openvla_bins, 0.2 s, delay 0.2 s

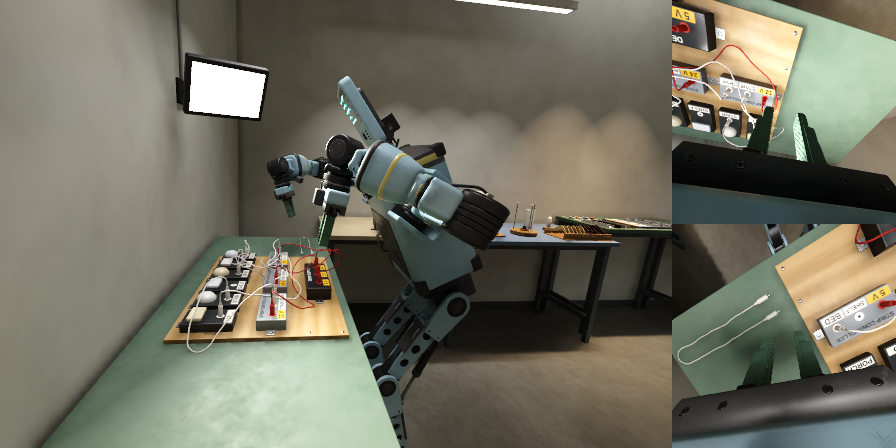R -191 -43 1417, 26 95 15, -16 19 -97, 27. L -30 36 777, -25 95 17, 15 21 -96, 27. Base. Camera 443, 5 -98 -21

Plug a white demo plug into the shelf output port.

134 130 143 119 171 120 62 128 128 128 128 128 128 62 128 128 128
